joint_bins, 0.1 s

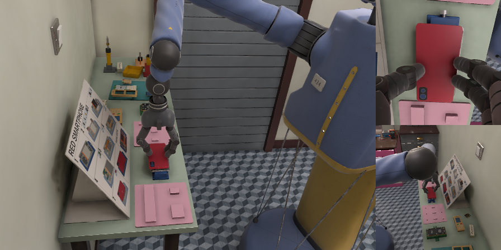R joints 113 33 -118 112 -69 13 0, 704 -153 66, -2 0 -100, -97 24 2, 41, tips 0 -32 178, 15 32 179, -15 32 179. Torso joints 585. Camera 998 709 800, -35 -75 -56, -92 38 7

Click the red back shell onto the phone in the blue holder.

128 128 129 129 128 128 131 44 128 128 128 128 128 128 128 128 128 128
